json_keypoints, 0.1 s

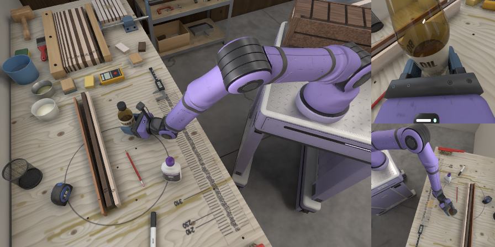R 562 -785 45, 8 -97 -23, -100 -9 0, 55. Camera 960 -369 807, -52 -21 -83, -35 94 -1
{"arm": {"points": [551.8, -669.2, 73.5, 599.4, -782.1, 45.3, 524.3, -788.7, 45.5]}}

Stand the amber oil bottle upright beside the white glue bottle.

{"arm": {"points": [551.6, -669.3, 81.6, 597.2, -782.4, 53.6, 526.1, -788.6, 53.8]}}
